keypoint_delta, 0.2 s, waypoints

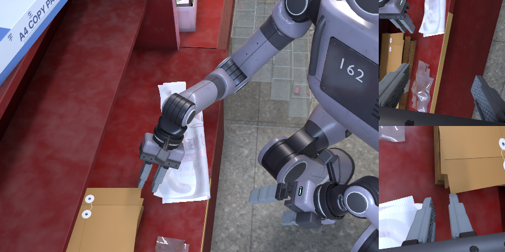R -163 916 587, -42 82 -39, -90 -44 4, 24. L 113 829 462, -68 67 30, 68 73 -9, 94. Camera 968, -5 77 64, 100 7 0

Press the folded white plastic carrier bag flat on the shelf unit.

R500502499500499499500499499 L500500500503503500497497501
